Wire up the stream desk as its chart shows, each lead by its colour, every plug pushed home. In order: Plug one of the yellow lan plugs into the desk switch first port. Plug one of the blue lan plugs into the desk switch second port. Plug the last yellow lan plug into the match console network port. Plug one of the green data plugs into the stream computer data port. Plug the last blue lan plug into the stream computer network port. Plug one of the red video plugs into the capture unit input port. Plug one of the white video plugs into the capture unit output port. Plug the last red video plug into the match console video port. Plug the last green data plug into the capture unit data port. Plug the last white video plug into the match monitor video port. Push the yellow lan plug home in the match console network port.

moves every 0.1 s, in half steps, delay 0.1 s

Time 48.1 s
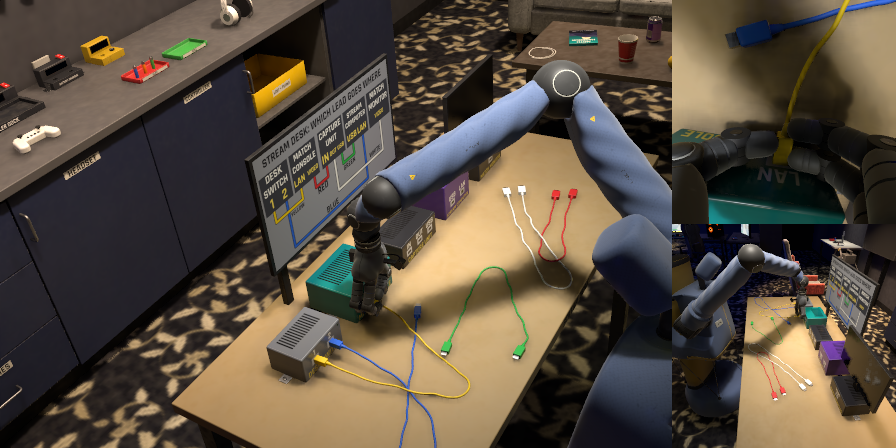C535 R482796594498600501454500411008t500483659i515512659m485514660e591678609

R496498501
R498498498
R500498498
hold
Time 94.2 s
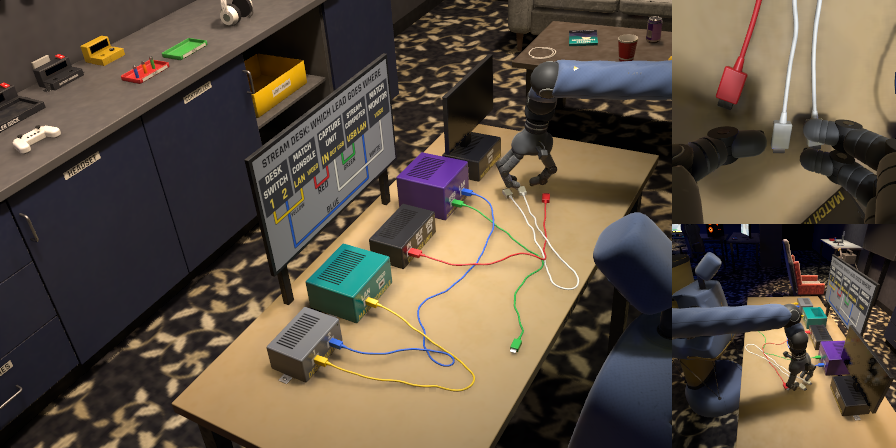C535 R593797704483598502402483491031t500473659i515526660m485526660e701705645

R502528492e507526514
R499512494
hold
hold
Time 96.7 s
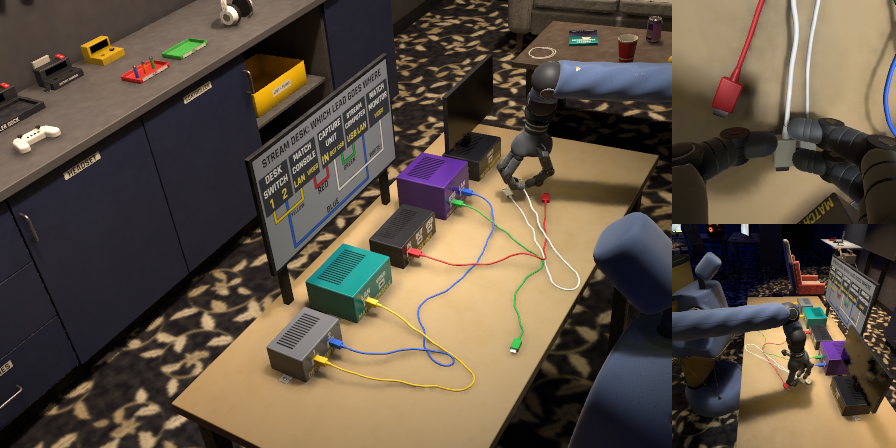C535 R592795701482598502402482487011t500482659i515512660m485519659e703707646

hold
hold
R497492495
R487476485500498500500
R474460468500494500500e482476490
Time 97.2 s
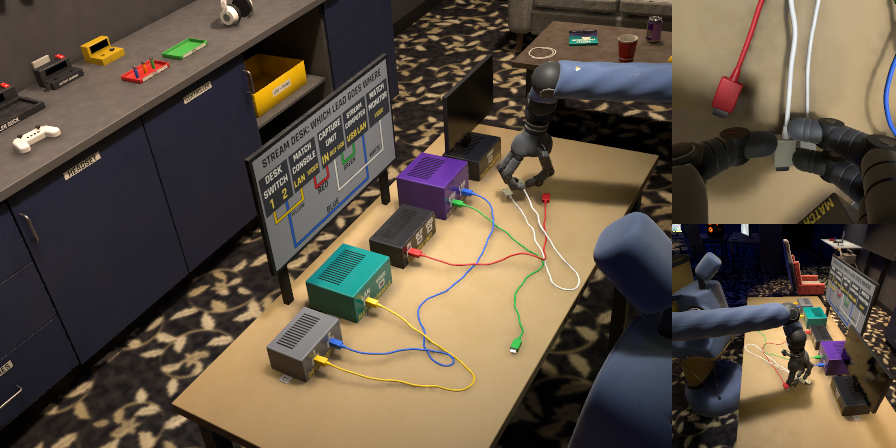C535 R591794701482598501402482487011t500482659i515512660m485519659e702706646

R454458444502488498500e473470490
R436466424502480500500e466474495
R428482414500472500500e463480501
R424494411500466502500e458484504
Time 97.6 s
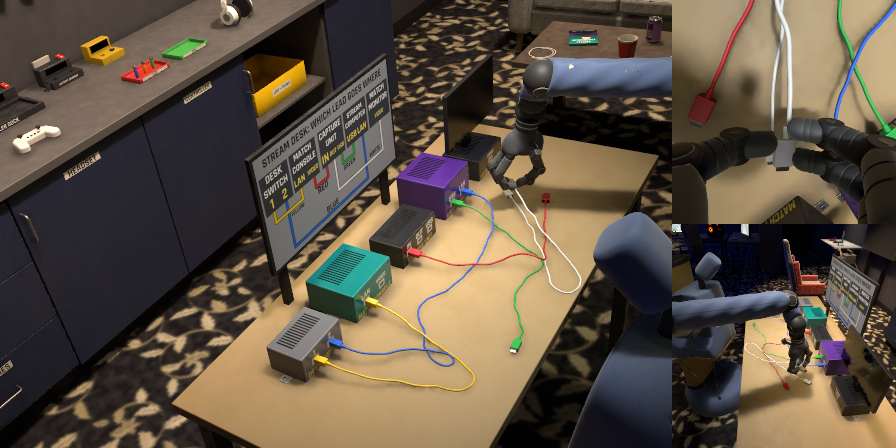C535 R582787690482598501404483478011t500482659i515512660m485519659e697701644

R425498409500464502500e456486503
R425498409500462502500e453486502
R425498409500460502500e448486504
R424498411499460504500e446486503
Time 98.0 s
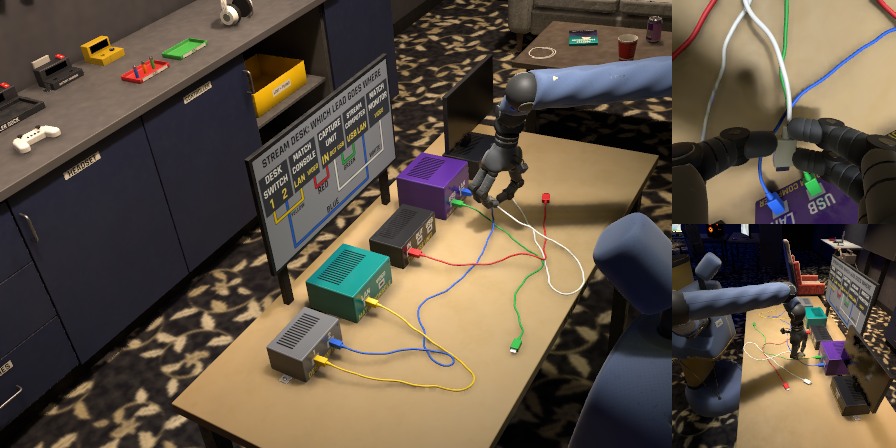C535 R563787668482598496415483450011t500482659i515512660m485519659e683694644

R424500411499460504500e444486503
R424500411499462504500e438488502
R419502416499466504500e430492502
R417508428500470502500e423496505
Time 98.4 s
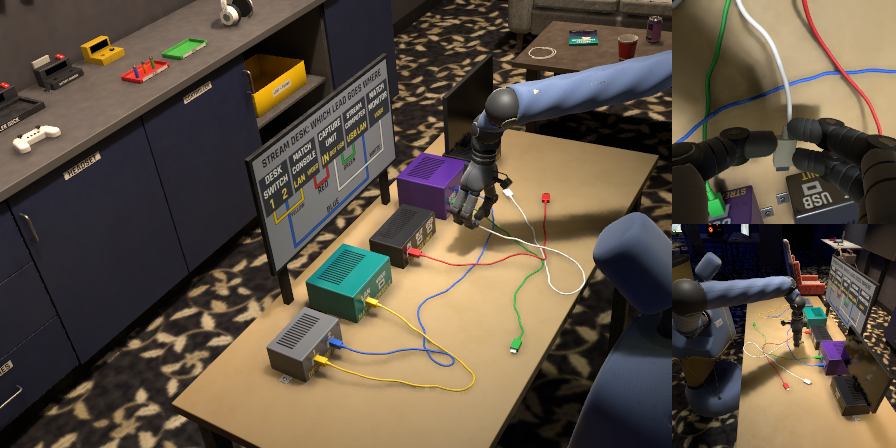C535 R546787649483598492434482427011t500482659i515512660m485519659e668690643

R419520459500476502500e423504509
R427530489497484504500e432514513
R447530509497492504500
R466522515
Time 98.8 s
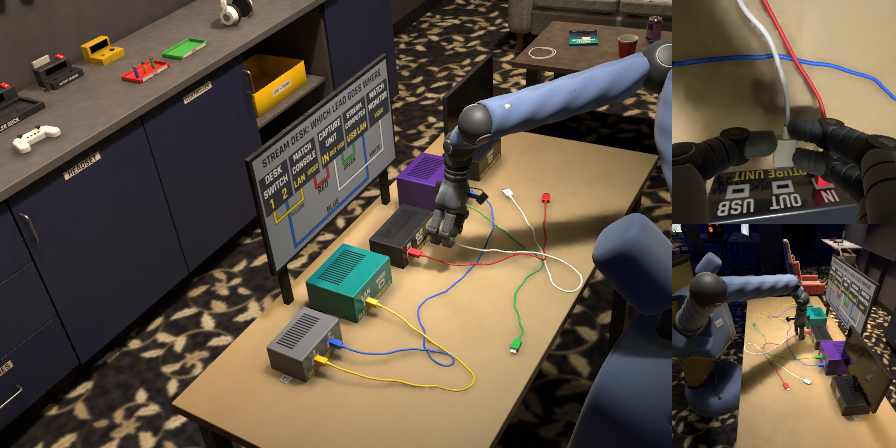C535 R530791642484598489445482418011t500482659i515512660m485519659e655690644

R484510509
R494500501
hold
hold
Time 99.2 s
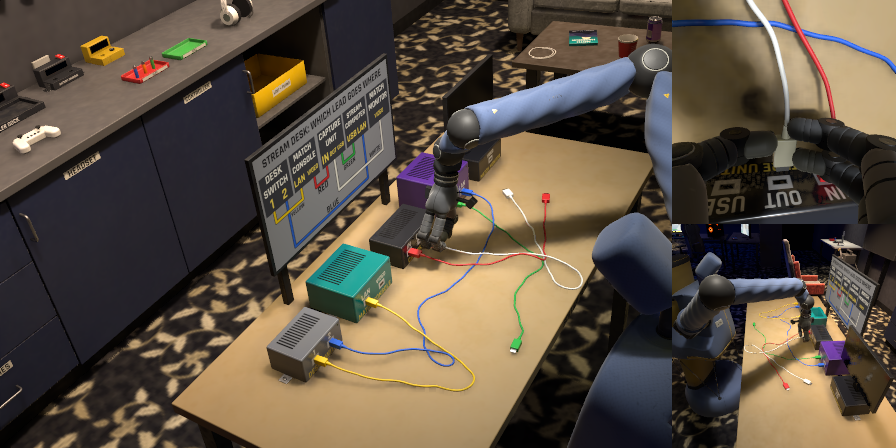C535 R526795644483598488446481418011t500482659i515512660m485519659e650692645

hold
R496498501
R493498505502500498500
R491498504
R491498504
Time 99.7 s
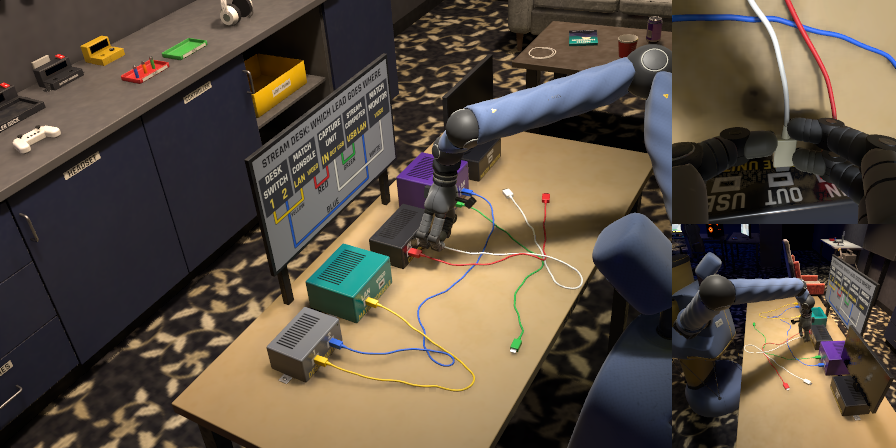C535 R525795645483598489446482418011t500482659i515512660m485519659e649692645

R493498505t500516490i500487492m500489496
R493498505
R491498502
R491498502
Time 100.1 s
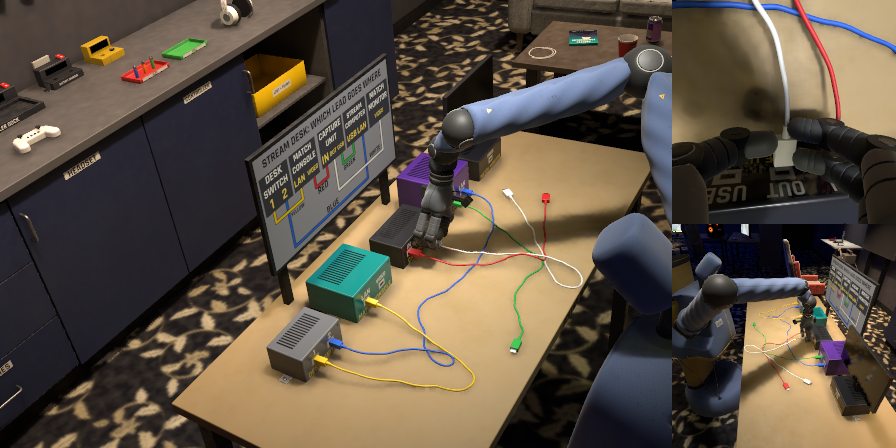C535 R523795647483598489446482418010t500483659i515512660m485519660e647692645

R491498504
R489498506
R487498505
R486500507
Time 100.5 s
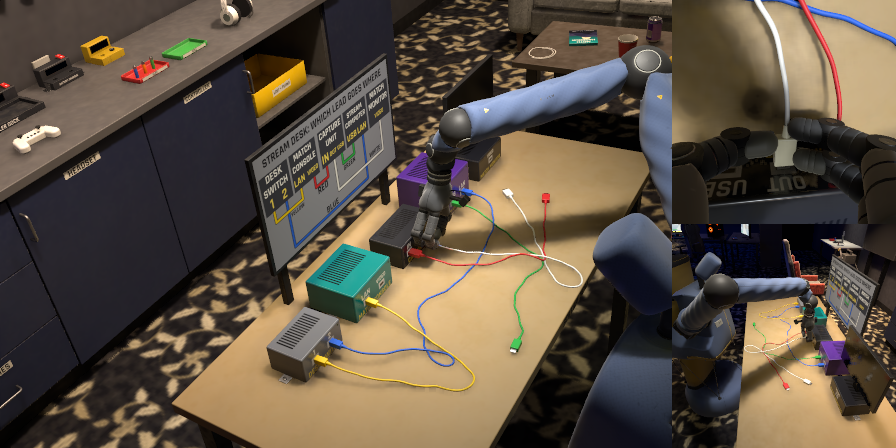C535 R522795648483598489446482418010t500483659i515512661m485519660e646692645

R484500507
R486500507t500515491i500487492m500487494
hold
hold
